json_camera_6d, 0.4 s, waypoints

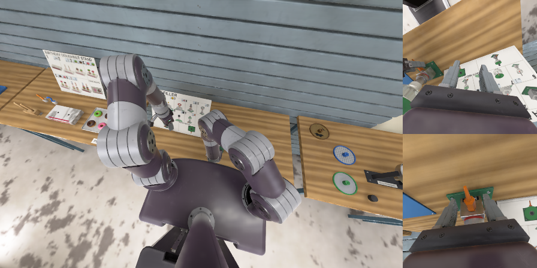R 90 112 922, 11 -3 99, -97 -20 10, 60. L -194 -51 792, 0 45 89, -68 -65 33, 46. Base. Camera 1687, 0 -45 -90
{"right": {"position": [0.090, 0.112, 0.922], "rotation": [-0.193, 0.980, 0.048, -0.975, -0.197, 0.104], "gripper": 0.060}, "left": {"position": [-0.194, -0.051, 0.792], "rotation": [-0.731, 0.609, -0.307, -0.682, -0.652, 0.331], "gripper": 0.046}, "base": [0.000, 0.000, 0.000]}

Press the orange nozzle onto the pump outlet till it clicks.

{"right": {"position": [0.093, 0.112, 0.900], "rotation": [-0.193, 0.980, 0.041, -0.975, -0.197, 0.105], "gripper": 0.060}, "left": {"position": [-0.194, -0.052, 0.792], "rotation": [-0.731, 0.609, -0.307, -0.682, -0.652, 0.331], "gripper": 0.046}, "base": [0.000, 0.000, 0.000]}
